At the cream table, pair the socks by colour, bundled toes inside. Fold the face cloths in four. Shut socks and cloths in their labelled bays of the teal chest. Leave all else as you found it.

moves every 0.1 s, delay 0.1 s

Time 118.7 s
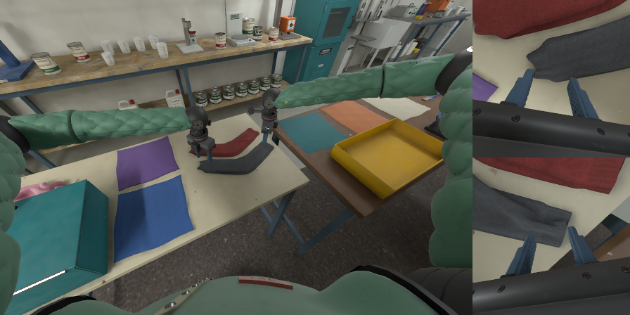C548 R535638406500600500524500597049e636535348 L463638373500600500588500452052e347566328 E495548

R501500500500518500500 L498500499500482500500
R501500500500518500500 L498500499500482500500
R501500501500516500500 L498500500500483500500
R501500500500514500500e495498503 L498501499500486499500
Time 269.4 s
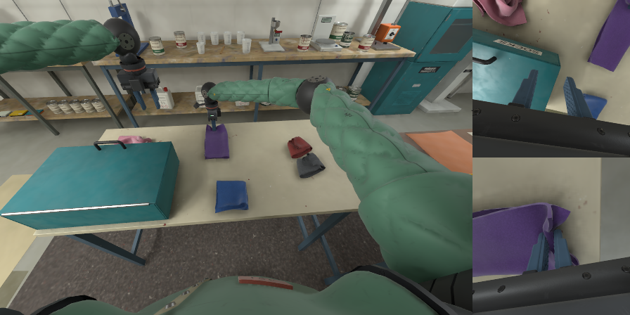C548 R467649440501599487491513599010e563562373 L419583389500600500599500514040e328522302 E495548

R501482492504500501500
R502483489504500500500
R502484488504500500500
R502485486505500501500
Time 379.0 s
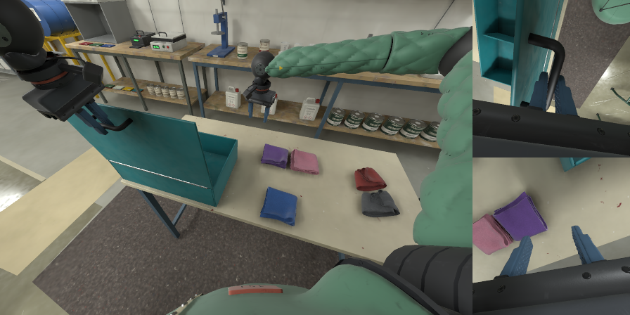C546 R523601409500600500413500550060e634522354 L418559334506598518470519406012e310530260 E488546

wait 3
L501501499500499500500
hold
L501501498499498500500
L500502497499498500510
L500502495499499500505
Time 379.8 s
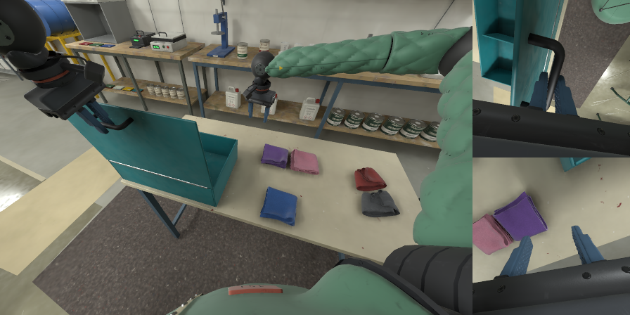C546 R523601409500600500413500550060e634522354 L418559334505598517470518406012e310530261 E488546

L499502493499499500513
L498502492
L498503491
L498503491499500500500
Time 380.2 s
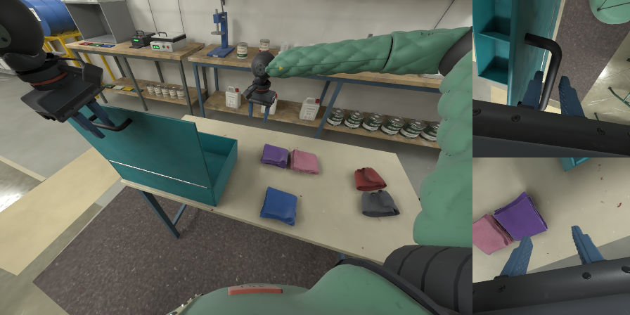C546 R523601409500600500413500550060e634522354 L418560332505599516471517406025e310530259 E488546

L499503492498500500500
L499503493
hold
L500502496
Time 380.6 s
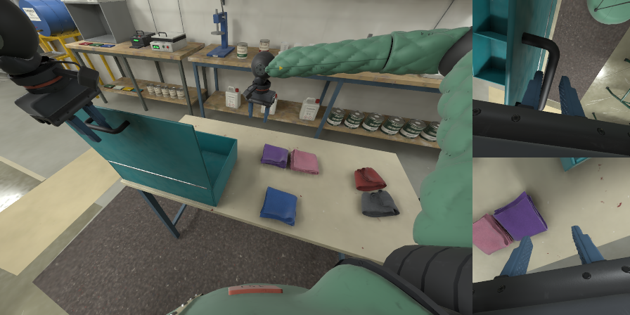C546 R523601409500600500413500550060e634522353 L417560330505599515471516405026e309531257 E488546

hold
hold
hold
L500501499
L501501500
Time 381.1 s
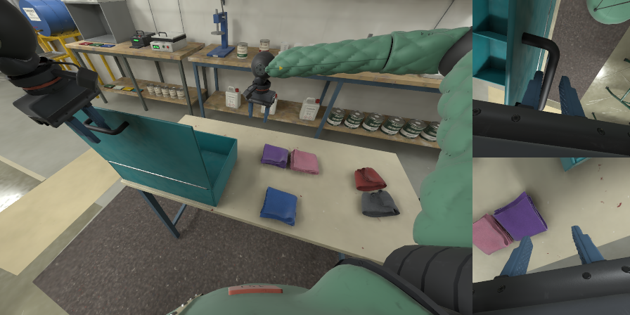C546 R523601408500600500413500550060e634522354 L417560329505599515471516405026e309531257 E488546

L501501500
L501501501500501501500
L501500502
L501500502501501500503
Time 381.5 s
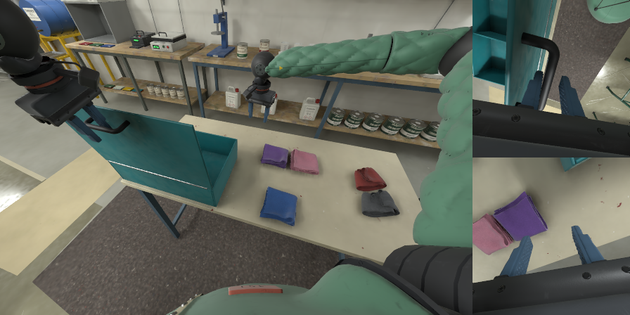C546 R523601408500600500413500550060e634522354 L417560330505599515471516406026e309531258 E488546

L501500501
L501500501
hold
L501500501
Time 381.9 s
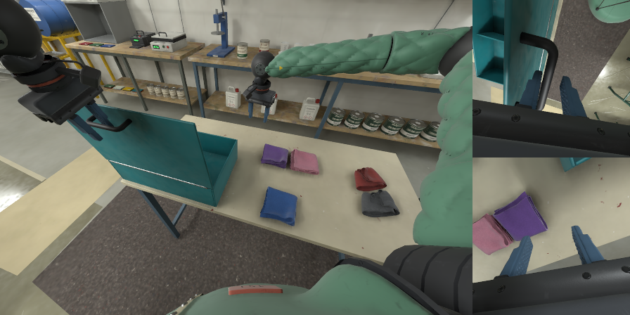C546 R523601408500600500413500550060e634522354 L417560331505599516470517406029e310531259 E488546

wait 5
L501501499
hold
hold
hold
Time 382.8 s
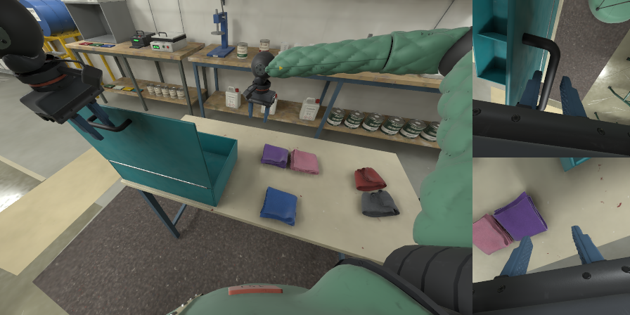C546 R523601409500600500413500550060e634522354 L418560332505599516470516406029e310531259 E488546

R504502500500503500500
R508504501499506500497
R513507502498509499500
R516509503498512499500
